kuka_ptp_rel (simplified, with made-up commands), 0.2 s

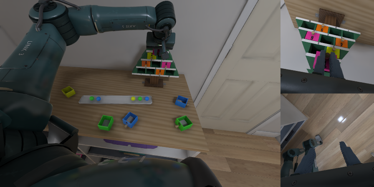R joints 19 125 -41 134 104 -56 36, 248 -420 118, -1 0 -100, -26 -97 1, 60. L joints 113 33 -102 91 -110 81 78, 609 182 284, 61 21 -76, -32 95 0, 12. Torso joints 405. Base. Head 26 43. Camera 104 36 488, 66 32 -68, 44 -90 0

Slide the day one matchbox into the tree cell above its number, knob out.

L: PTP_REL {A1 -0.27, A2 -0.16, A3 -0.03, A4 -0.89, A5 -0.10, A6 -0.40, A7 -0.59}
L: GRIP(8.3)
